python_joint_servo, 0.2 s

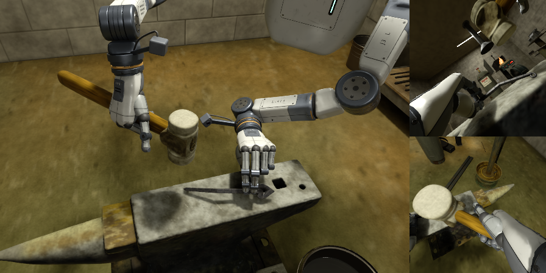R joints 54 46 -50 85 71 -79 44, 489 -182 94, -38 37 -85, 90 -8 -43, 0, tips 64 97 78, 21 32 76, 5 29 63, -11 29 57, -27 33 62. L joints 44 0 -107 68 -33 -114 116, 474 37 27, 72 42 -55, -49 -24 -84, 1, tips 15 -39 123, 24 -56 125, 7 -54 124, -10 -43 56, -22 -42 51. Torso joints 484. Camera 850 93 539, -64 -29 -71, -47 88 6
right.servo_j([0.940, 0.801, -0.880, 1.484, 1.234, -1.382, 0.764])
right.gripper.move(0.000)
right.move_thumb(0.064, 0.097, 0.078)
right.move_index(0.021, 0.032, 0.076)
right.move_middle(0.005, 0.029, 0.063)
right.move_ring(-0.011, 0.029, 0.057)
right.move_little(-0.027, 0.033, 0.062)
left.servo_j([0.766, -0.002, -1.869, 1.184, -0.582, -1.984, 2.028])
left.gripper.move(0.001)
left.move_thumb(0.015, -0.039, 0.123)
left.move_index(0.024, -0.056, 0.125)
left.move_middle(0.007, -0.054, 0.124)
left.move_ring(-0.010, -0.043, 0.056)
left.move_little(-0.022, -0.042, 0.051)
torso.move(0.484)

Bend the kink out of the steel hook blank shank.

right.servo_j([0.928, 0.817, -0.862, 1.496, 1.257, -1.362, 0.755])
right.move_thumb(0.064, 0.096, 0.079)
right.move_index(0.022, 0.031, 0.066)
right.move_middle(0.006, 0.033, 0.057)
right.move_ring(-0.012, 0.032, 0.051)
right.move_little(-0.027, 0.034, 0.059)
left.servo_j([0.711, -0.032, -1.870, 1.068, -0.680, -1.972, 2.060])
left.gripper.move(0.000)
left.move_thumb(0.016, -0.055, 0.117)
left.move_index(0.022, -0.048, 0.122)
left.move_middle(0.006, -0.046, 0.120)
left.move_ring(-0.011, -0.043, 0.056)
